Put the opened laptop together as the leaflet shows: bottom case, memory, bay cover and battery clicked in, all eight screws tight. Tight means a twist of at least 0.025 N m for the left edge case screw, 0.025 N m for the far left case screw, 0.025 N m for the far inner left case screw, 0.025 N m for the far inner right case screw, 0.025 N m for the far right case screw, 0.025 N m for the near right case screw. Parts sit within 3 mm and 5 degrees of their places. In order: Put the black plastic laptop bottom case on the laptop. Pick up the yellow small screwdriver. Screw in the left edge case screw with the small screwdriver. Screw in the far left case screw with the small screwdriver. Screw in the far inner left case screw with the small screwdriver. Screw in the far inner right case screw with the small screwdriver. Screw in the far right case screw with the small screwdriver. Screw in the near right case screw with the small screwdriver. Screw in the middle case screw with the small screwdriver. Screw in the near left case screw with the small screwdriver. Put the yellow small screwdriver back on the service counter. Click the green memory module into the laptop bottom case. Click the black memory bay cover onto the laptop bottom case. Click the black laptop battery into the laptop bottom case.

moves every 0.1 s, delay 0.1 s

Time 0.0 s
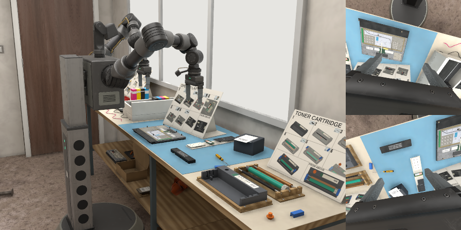C514 R524598706500600500456500590110e477517666 L453599810500600500456500590110e431503864

hold
B500500494
B500500480
R499500499 B500500462
R499500497 B500500449
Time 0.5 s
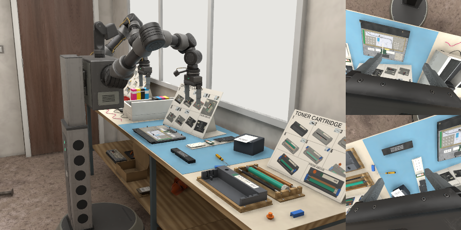C514 R521598701500600500460500592110e474517664 L455599807500600500460500592110e433503863

B500500444
B500500450
B500500463
B500500482
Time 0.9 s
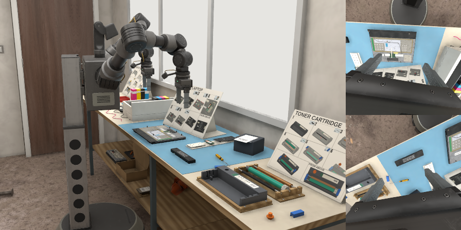C514 R507599679500600500475500597110e456517651 L459599795500600500474500597110e446503854

R501499503
R501500503
hold
R500500500
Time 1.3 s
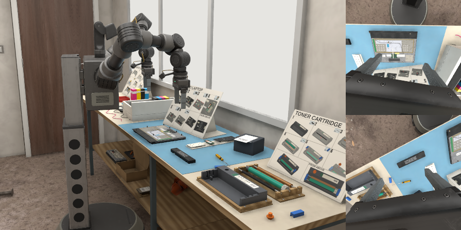C514 R506598677500600500476500597110e452517648 L459599794500600500476500597110e448503852

hold
hold
hold
hold
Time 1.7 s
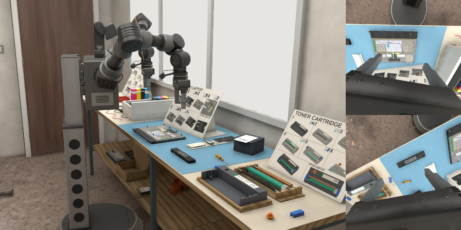C514 R506598677500600500476500597110e452517649 L459599794500600500476500597110e448503852

R500497500 L500497500
R500492500e500492500 L500492500e500492500
R500485500e500485500 L500485500e501485500
R499479500e500479500 L499479500e500479500
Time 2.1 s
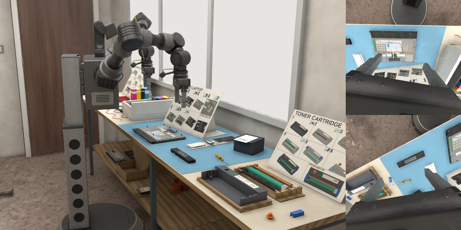C514 R506596677500600500476500597110e452516649 L459596794500600500476500597110e448502852

R499474500e499476501 L499474500e498476501
R500472501e499475501 L500472500e497475501
R500475501e500476501 L500475500e499476501
R500477500e500477500 L500477500e500477500
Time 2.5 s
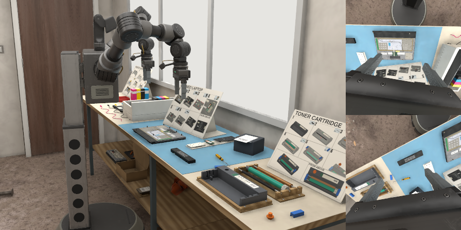C514 R506586677500600500476500597110e452507649 L459586794500600500476500597110e447492852

R500478500e500478500 L500478500e500478500
R500478500e500478500 L500478500e500478500
R499478500e500478500 L500478501e500478500
R499478500e500478500 L500478501e500478500
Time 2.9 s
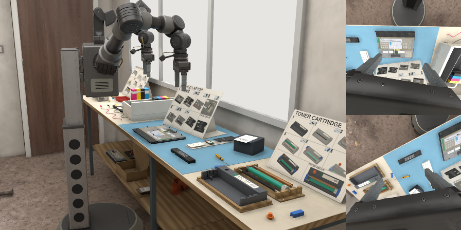C514 R506577677500600500476500597110e452498649 L459577794500600500476500597110e447483852

R500479500e500479500 L499479500e501479500
R500478500e500478500 L500478500e500478500
R500479500e500479500 L500480500e501479500
R500479500e500479500 L500479500e500478500
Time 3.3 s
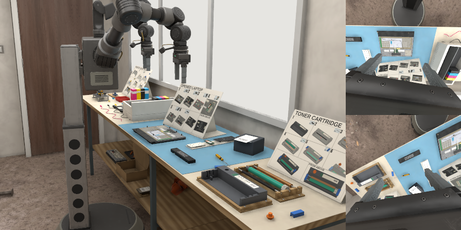C514 R506568677500600500476500597110e451489649 L459568794500600500476500597110e447474852

R500479501e501479500 L499479500e501479500
R500483501e501481499 L500482500e502480499
R499489500e502486498 L500490501e504486499
hold
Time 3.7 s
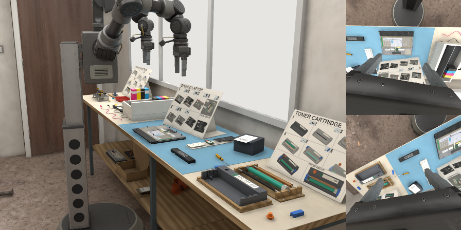C514 R506560677500600500476500597110e452480649 L459560794500600500476500597110e448466852

L500499500
hold
hold
hold
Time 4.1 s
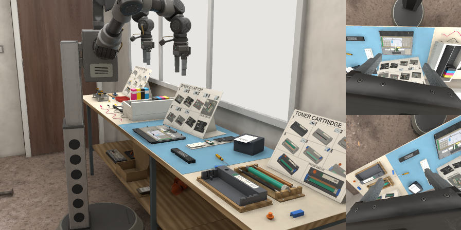C514 R506560677500600500476500597110e452479648 L459560794500600500476500597110e448464852

R500499501 L500496502
L500492503500499500500
L500491510500496500500
L500494518500493500500
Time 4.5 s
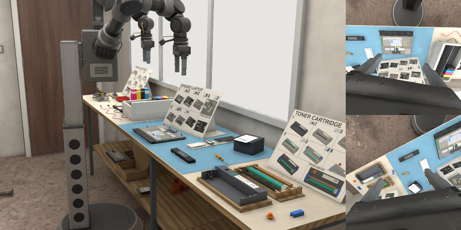C514 R506560677500600500476500597110e452479649 L459558795500600500475500597110e448464853

L500498528500489500500
L501501536500486500500
L501508546500482500500
L501515551500479500500e493510544
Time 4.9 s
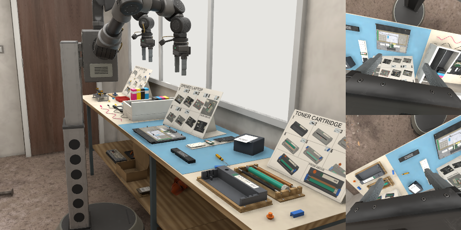C514 R506560677500600500476500597110e452479649 L459558807500600500459500591110e445464863

L501519554500478500500e491513545
L501519555500477500500e490515546
L501519555500478500500e489518546
L501520555501478500500e487520545
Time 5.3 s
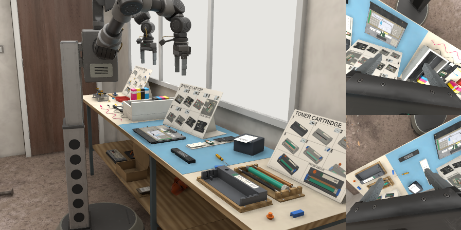C514 R506560677500600500476500597110e452479649 L460565828500600500433500574110e442469881

L501520554501478500500e484521543
L501520555500477500500e480522543
L501520555500478500500
L501520555501478500500
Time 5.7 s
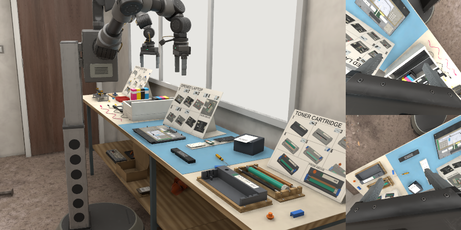C514 R506560677500600500476500597110e452479649 L460574850500600499413500550110e435478900

L501520555501478500500
L500520554501478500500
L499520554501477500500e472524531
L499520554501477499500e471523527
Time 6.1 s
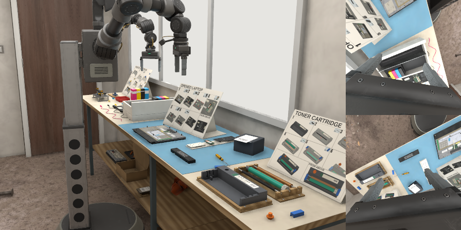C514 R506560677500600500476500597110e452479649 L460582873499600500402500521110e426489916

L498521553501478499500e470524526
L496521553500478500500e471525523
L494522552500477500500e472526520
L492524553501475500500e472525518
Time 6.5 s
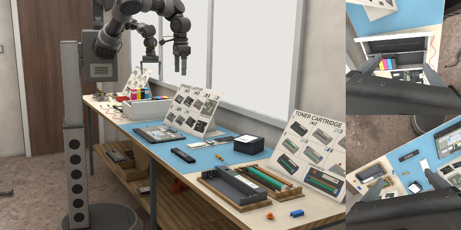C514 R506560677500600500476500597110e452479649 L459591894500600499401500489110e413499926

L490525552501473500500e472525516
L489524551501472499500
L486525550501470499500e471531513
L484526549501469500500e473530511
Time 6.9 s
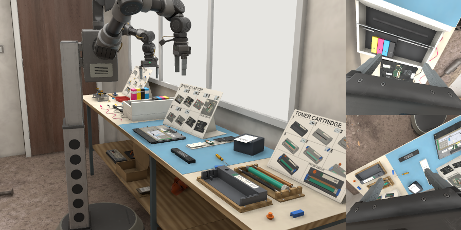C514 R506560677500600500476500597110e452479649 L454601915500600499412500452110e402510933

L482527549501468500500
L481527548501467500500e477525506
L480527546501467499500e476526505
L479527545501467499500e477525504
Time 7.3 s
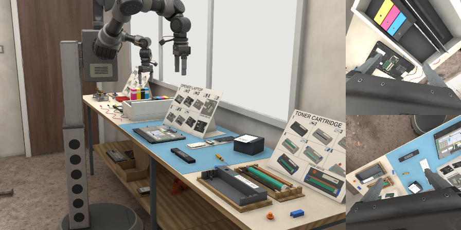C514 R506560678500600500476500597110e452479649 L446612935500600499442499418110e391521937

L477527544501468500500e483519502
L476529545500467500500e487518502
L476528544501467499500e488515500
L476529544501468499500e493514501
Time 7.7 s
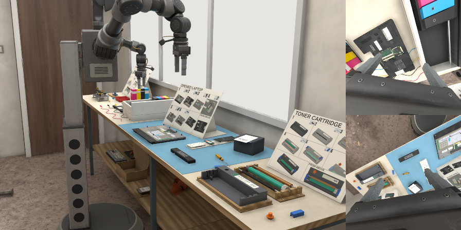C514 R506560677500600500476500597110e452479649 L437624952500600499484499401110e384530938

L477530541501469500500e501513499
L480531538501472500500
L483534533501476499500
L487536527501480499500
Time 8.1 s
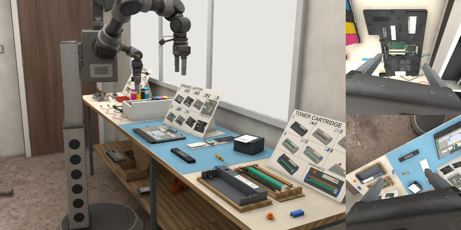C514 R506560678500600500476500597110e452479649 L427637969499600500526500403110e384535938

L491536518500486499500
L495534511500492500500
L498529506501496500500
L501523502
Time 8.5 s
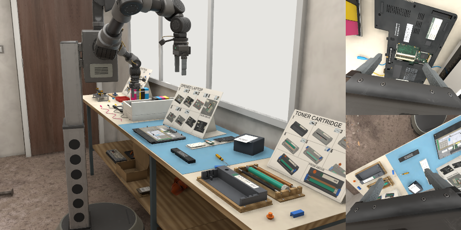C514 R506560678500600500476500597110e452479649 L423651976500600499543500410110e391542937

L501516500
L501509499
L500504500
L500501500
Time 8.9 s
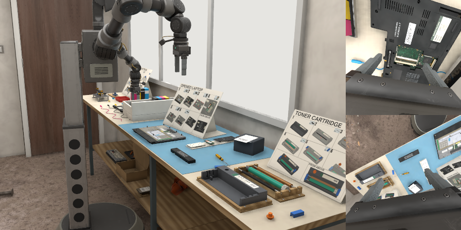C514 R506560678500600500476500597110e452479649 L423657976500600500544500410110e394546936

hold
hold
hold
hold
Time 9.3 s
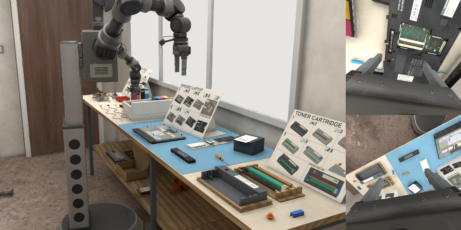C514 R506560678500600500476500597110e452479649 L423657976500600500544500410110e394547936

hold
L500486500
L500471500
L499456500
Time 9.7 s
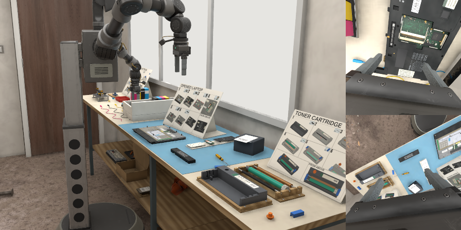C514 R506560678500600500476500597110e452479649 L423654976500600500543500410110e393546937

L499448499
L500443499
L500443499
L500447500
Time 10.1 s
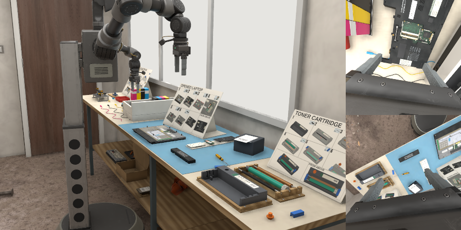C514 R506560677500600500476500597110e452479649 L423632976501600501543500410110e384537938

L500453500
L500464500
L500476500
L499488500
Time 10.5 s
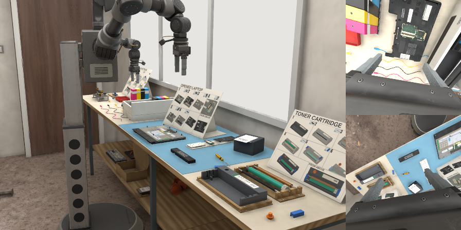C514 R506560677500600500476500597110e452479649 L423615976500600501543500410110e378532938

hold
hold
hold
B500500495
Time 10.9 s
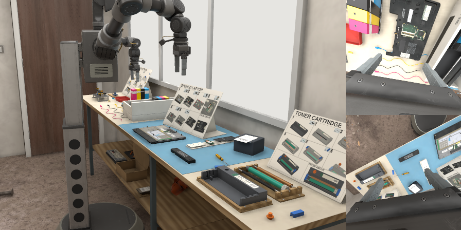C514 R506560678500600500476500597110e452479649 L423613976500600500543500410110e378532938

B500500481
R499500499 L501499499 B500500463
B500500454
R500501497 L502498498 B500500457
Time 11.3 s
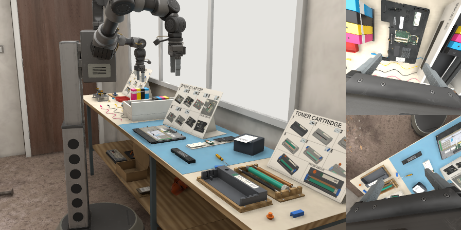C514 R498559669500600500484500599110e445479645 L438614972500600500537500407110e388532938

B500500471
L499501501
R500499503 L497502503
hold
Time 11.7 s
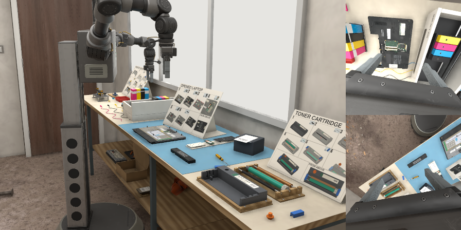C514 R490560659500600500491500600110e432479639 L452613967500600501530501405110e403532936

hold
hold
R500501498
hold
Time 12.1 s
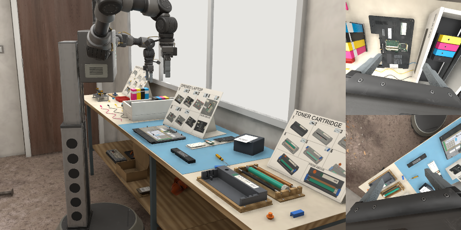C514 R490560660500600500491500600110e433479640 L452613968500600500530500405110e402532937

hold
hold
hold
hold
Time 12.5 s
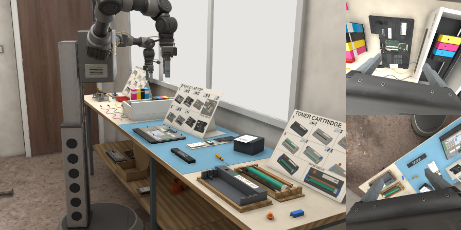C514 R490560661500600500491500600110e433479640 L452613968500600500530500405110e402532937

R500502499 L500500499
R500507499e500507500 L500506499e500507500
R500515500e500515500 L500515500e500515500
R500521501e500522500 L500522501e500521500
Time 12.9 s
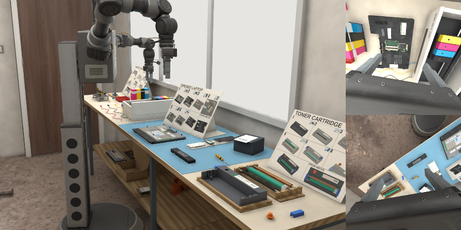C514 R490562660500600500491500600110e433480640 L452615968500600500530500405110e402532937

R500523501e500523500 L500524501e500523500
R500521500e499522501 L500521500e500523500
R500514499e499514501 L500513499e499516500
Re500506500
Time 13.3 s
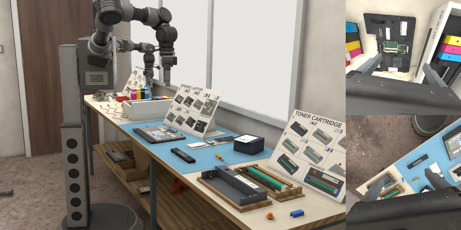C514 R490571661500600500491500600110e433489640 L452624968500600500530500405110e402541937

L500500500
hold
hold
hold
L498504501
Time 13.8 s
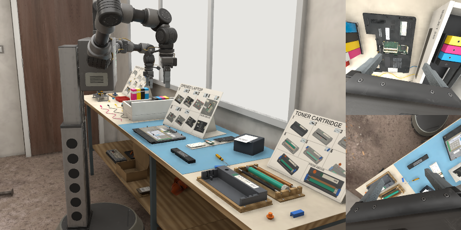C514 R490571661500600500491500600110e433490640 L452624968500600500530500405110e402543937

L496508503500499500500
L492514507500498500500
L490520510500497500500
L486528514500496500500
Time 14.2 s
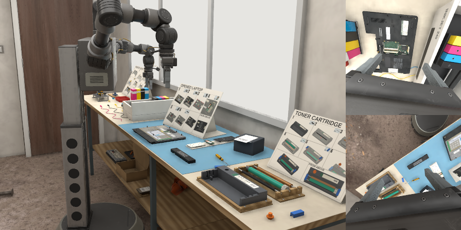C514 R490571660500600500491500600110e433490640 L450628969500600500531500405110e402544937

L483534516500495500500
L480538518500494500500
L480539518500494500500
L482537517500495499500
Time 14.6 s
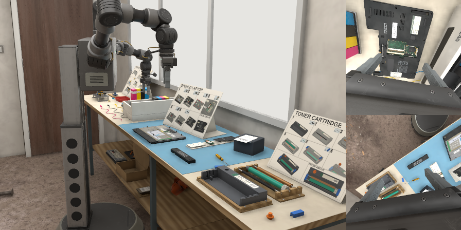C514 R490571661500600500491500600110e433490640 L444641975499600500538500407110e403547936

L484532516501496499500
L488525512501497500500
L491518509500497500500
L494511505
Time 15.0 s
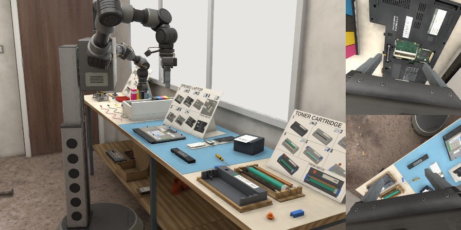C514 R490571661500600500491500600110e433490640 L437654981500600500543500410110e407553936

L496506503
hold
L500501501
hold
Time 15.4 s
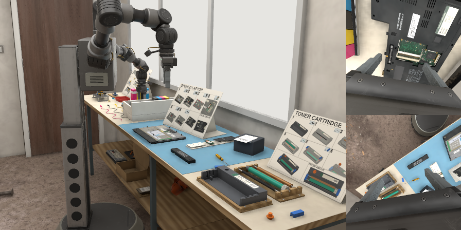C514 R490571661500600500491500600110e433490640 L435657983500600499545500411110e409555935

L500500500
hold
hold
L504505502
L509511504
